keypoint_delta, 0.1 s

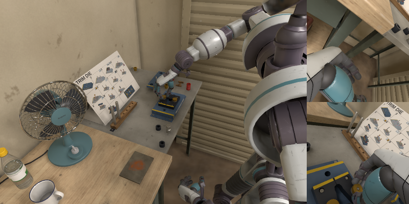R 39 761 1028, -1 100 -1, -99 -2 -15, 16, tips 18 39 153, 34 75 154, 8 76 154. L 167 917 547, 47 39 79, 84 -49 -25, 40, tips 21 -27 153, 30 -88 155, 6 -88 154. Base. Camera 1695, -2 62 78, 100 4 0

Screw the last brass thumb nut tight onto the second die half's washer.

R500500500484500497515501502t516531489i497485495m500486494 L500500500t499500500 B500500500
